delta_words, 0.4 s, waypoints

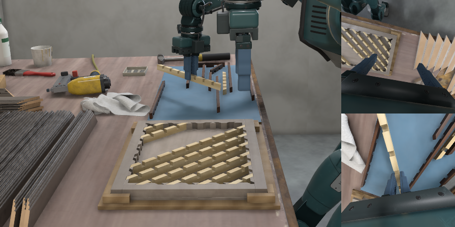R 45 420 1690, -5 100 -1, 83 5 55, 11. L 119 249 993, 0 100 1, -8 1 -100, 110. Base. Camera 516, -1 30 95, 100 4 0

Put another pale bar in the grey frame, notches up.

R right 17 down 2 near 121 tipnear 2 ccw 31 tipleft 1 close 11 L right 0 B500500500
